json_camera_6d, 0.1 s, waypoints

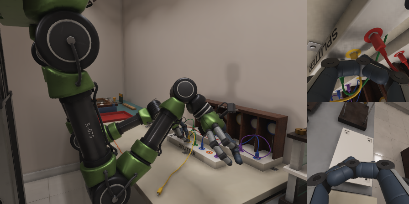R 211 145 524, 32 70 -63, -70 -27 -66, 0, tips 0 -11 146, 12 -22 97, -12 25 146. L 171 180 1043, 58 78 22, 37 -50 78, 0, tips 0 11 146, 12 21 97, -12 -25 147. Base. Camera 419, 0 -98 -19
{"right": {"position": [0.211, 0.145, 0.524], "rotation": [0.638, -0.657, -0.402, -0.699, -0.274, -0.661], "gripper": 0.000, "thumb": [0.000, -0.011, 0.146], "index": [0.012, -0.022, 0.097], "middle": [-0.012, 0.025, 0.146]}, "left": {"position": [0.171, 0.180, 1.043], "rotation": [-0.723, 0.374, 0.580, 0.373, -0.495, 0.785], "gripper": 0.000, "thumb": [0.000, 0.011, 0.146], "index": [0.012, 0.021, 0.097], "middle": [-0.012, -0.025, 0.147]}, "base": [0.000, 0.000, 0.000]}

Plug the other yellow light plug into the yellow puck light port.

{"right": {"position": [0.212, 0.145, 0.525], "rotation": [0.638, -0.657, -0.402, -0.699, -0.274, -0.661], "gripper": 0.000, "thumb": [0.000, -0.011, 0.146], "index": [0.012, -0.022, 0.098], "middle": [-0.012, 0.025, 0.146]}, "left": {"position": [0.099, 0.126, 1.035], "rotation": [-0.723, 0.375, 0.580, 0.373, -0.495, 0.785], "gripper": 0.000, "thumb": [0.000, 0.011, 0.146], "index": [0.012, 0.022, 0.098], "middle": [-0.012, -0.025, 0.146]}, "base": [0.000, 0.000, 0.000]}
